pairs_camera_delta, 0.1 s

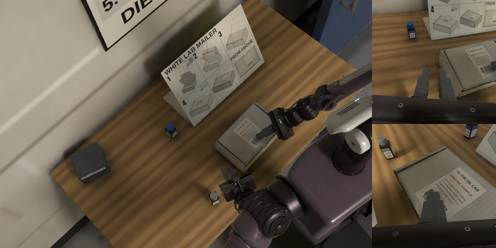R 280 45 1693, -72 47 50, -29 -87 40, 0. L 143 163 1562, -29 -46 84, 91 -41 9, 14. Base. Camera 2488, -9 -39 -92

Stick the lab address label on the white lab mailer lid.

R: position x=+19 y=-27 z=-28 rotation rx=+1.1 ry=+2.8 rz=+7.0 grip=+40 | L: position x=+0 y=-1 z=+0 rotation rx=+0.0 ry=+0.1 rz=+0.0 grip=+40 | base forward=+0 left=+0 turn_left=+0.0
